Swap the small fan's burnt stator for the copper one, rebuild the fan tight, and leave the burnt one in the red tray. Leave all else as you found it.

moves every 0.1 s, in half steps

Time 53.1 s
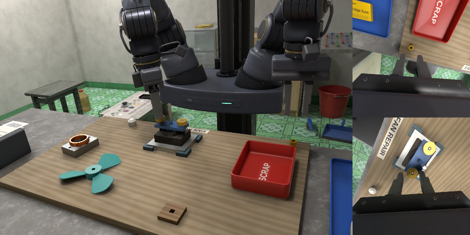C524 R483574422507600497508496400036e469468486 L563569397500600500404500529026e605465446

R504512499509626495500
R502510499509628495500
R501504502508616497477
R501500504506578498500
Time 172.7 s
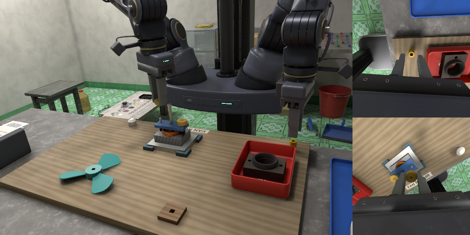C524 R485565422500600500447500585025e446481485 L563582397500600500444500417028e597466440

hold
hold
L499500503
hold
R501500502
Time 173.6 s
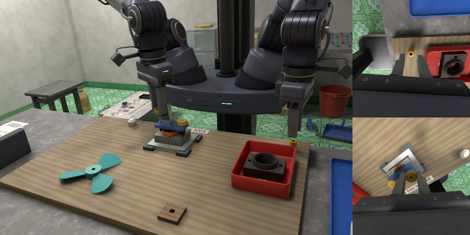C524 R484571421500600500447500585025e445483483 L563582397500600500444500417028e596466440

R499520503498500501500
R499512504
R501506502
R501506502
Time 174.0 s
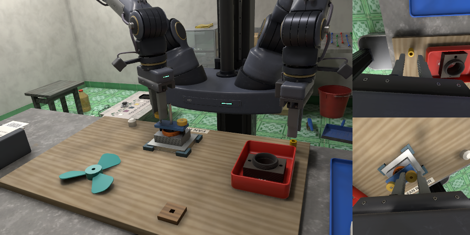C524 R484574421500600500447500585025e445484482 L563582397500600500444500417028e596466440

R501506502
R501506502
R501506502
R501506502500508500500
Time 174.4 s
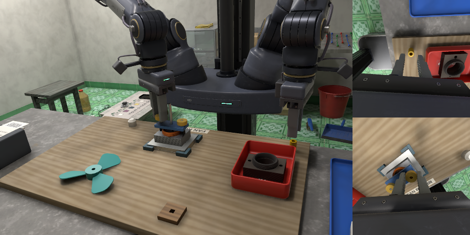C524 R484576421500600500447500585025e445485482 L563582397500600500444500417028e596466440

R499504503499548498500
R499500503498594494500
R499498503499620492500
R499498503499626492500
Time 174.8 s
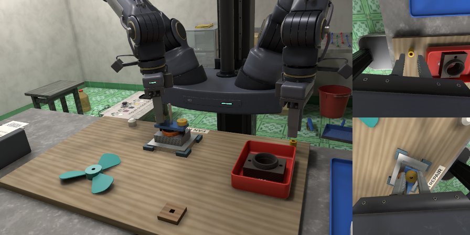C524 R484576421504600499509501600025e447482483 L563582397500600500444500417028e596466440

R499498503501626491500e516480509
R499498503503626490500
R499498503505626492500
R499498503508626493500
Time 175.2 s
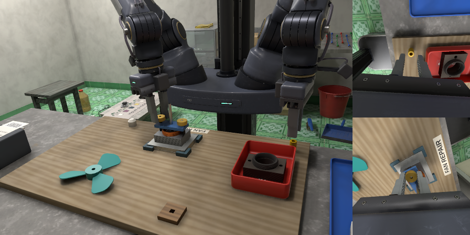C524 R484576421506600495583498556025e452477485 L563582397500600500444500417028e596466440

R499498503510626492500
R499498503510628492500
R499498503510628492500
R501498502508626493500
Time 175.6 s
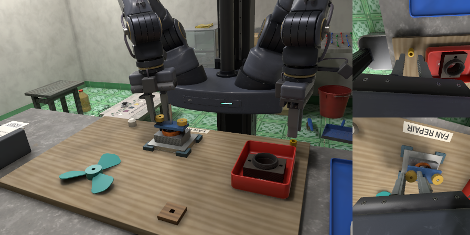C524 R484576421506600497595494470025e460473484 L563582397500600500444500417028e596466440

R501498502507626491500
R501498502507626491500e528488501 L499500503
R501498502506626494500 L499514503
R501496502507624495500 L499528503
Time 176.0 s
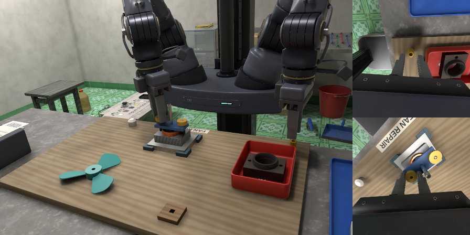C524 R484576421507600496537494407025e467470484 L563584397500600500444500417028e596466439

R501496502509626495500 L501534502
R501498502509628495500 L501528502
R501498502509628495500 L501518502
R501498502507616495511e535494496 L501510502500500500472
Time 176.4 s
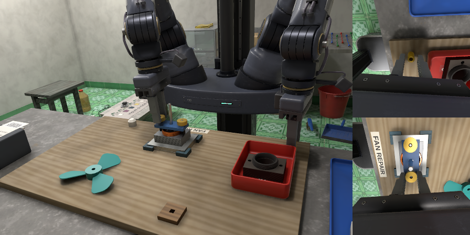C524 R484576421507600496451500413025e476467484 L563589397500600500444500417028e594469435

R501498502505578496500
L499500503
hold
hold
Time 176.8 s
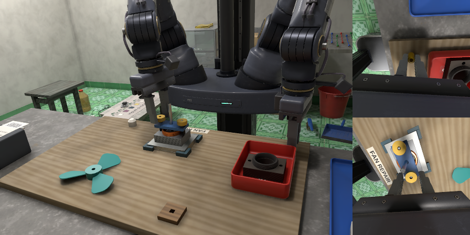C524 R484576421507600496432502426036e478467484 L563589397500600500444500417015e594469434

R499498503500500500500
hold
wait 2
R499494503496450501500
R499486503493402505500
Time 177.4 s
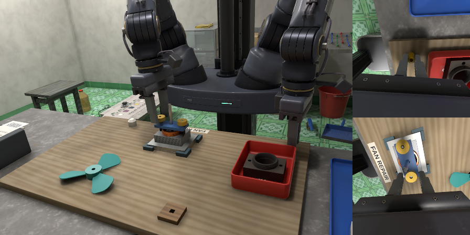C524 R484576421507600496449500414036e477467484 L563589397500600500444500417015e594469435

R495482504491376505500
R494482506491372505500
R492490507491374505500
R494496506491376505500
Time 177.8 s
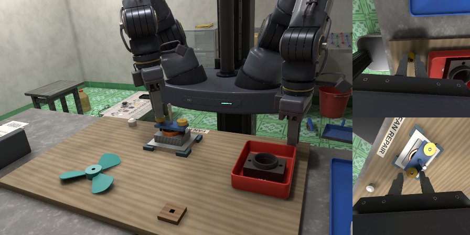C524 R483573422507600496535494406036e469468487 L563589397500600500444500417015e594469435

R496500506491374505500
R499500503491374505500
R499498503491374505500e457520499
R501498502491376505500
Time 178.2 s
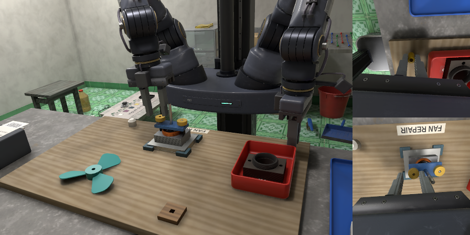C524 R482573422507600496594492468036e461470487 L563589397500600500444500417015e594469435

R501500502491376505500
R504500501491372505500
R508498499491374505500
R509498497491374505500
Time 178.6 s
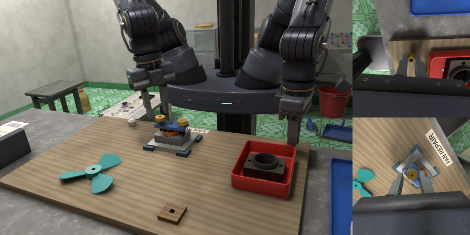C524 R483573421507600496584496554036e454474487 L563589397500600500444500417015e594469435

R506504500491372505500
R503508501491374505500
R499512503491376505500
R501512502491376505500e462536490
